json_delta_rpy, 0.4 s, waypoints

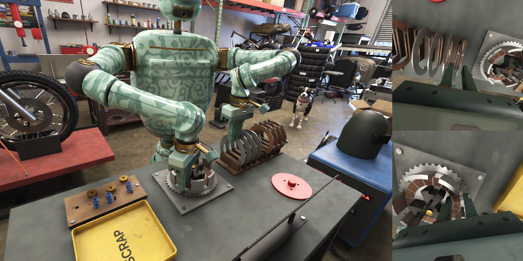R 524 -123 906, 0 0 -100, 67 -74 0, 27. L 447 90 989, -1 1 -100, 21 -98 -1, 20. Base. Camera 951 -299 1304, -81 39 -43, 40 91 6

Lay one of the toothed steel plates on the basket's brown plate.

{"right": {"position": {"x": -0.5, "y": 0.0, "z": -0.6}, "rotation": {"roll": 0.1, "pitch": 0.0, "yaw": 0.0}, "grip": 0.38}, "left": {"position": {"x": 0.6, "y": -0.1, "z": -0.5}, "grip": 0.00}, "base": {"forward": 0.2, "left": 0.1, "turn_left": 0.0}}
